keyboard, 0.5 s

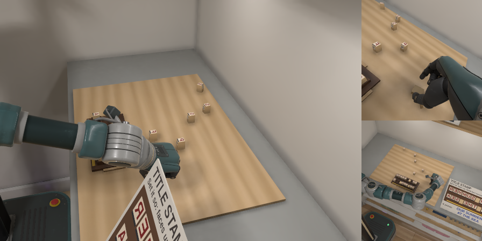R -55 577 597, -17 95 28, 86 0 51, 21, tips 15 21 125, 15 72 125, 6 43 74, -10 40 66, -22 39 60. Base. Camera 643, 1 58 82, 100 -1 0

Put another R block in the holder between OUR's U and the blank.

> d1 f2 s2 i1 e3 j1 x1
